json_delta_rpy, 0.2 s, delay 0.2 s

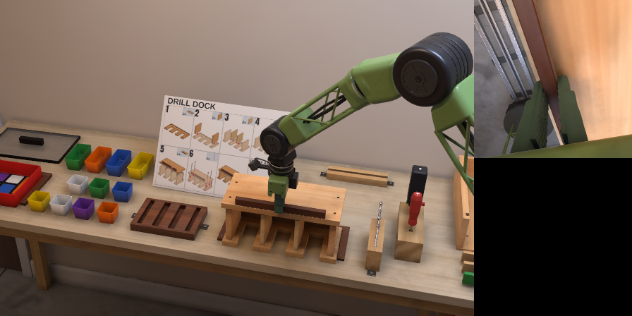R 869 197 153, 4 -4 -100, 65 -76 5, 13. Base. Camera -250 1138 1224, 69 -49 -53, -58 -82 1

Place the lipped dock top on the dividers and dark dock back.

{"arm": {"position": {"x": -0.1, "y": 0.4, "z": -2.0}, "rotation": {"roll": -0.2, "pitch": 0.1, "yaw": 0.0}, "grip": 0.00}}
